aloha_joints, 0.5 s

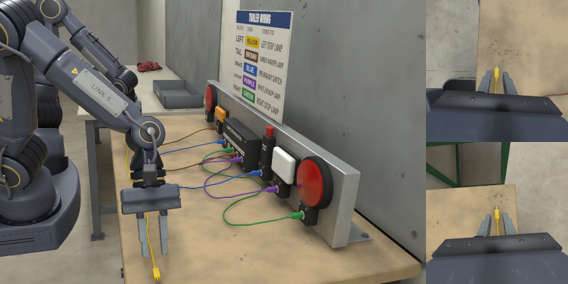R joints 18 9 -11 114 -58 48 98, 342 -499 57, 1 -46 -89, -100 -2 0, 26. L joints -44 16 -38 125 -47 57 125, 345 289 56, 2 46 -89, 100 -5 0, 26. Torso joints 457. Base. Camera 261 -1113 496, 28 90 -33, 96 -28 4
[-0.762, 0.286, -0.658, 2.187, -0.814, 0.995, 2.189, 0.23, 0.311, 0.152, -0.189, 1.983, -1.006, 0.829, 1.704, 0.23, 0.457, 0.000, 0.000, 0.000]

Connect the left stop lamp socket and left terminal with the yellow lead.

[-0.696, 0.383, -0.671, 2.209, -0.822, 0.861, 2.230, 0.23, 0.326, 0.233, -0.219, 1.996, -1.064, 0.754, 1.805, 0.23, 0.457, 0.000, 0.000, 0.000]
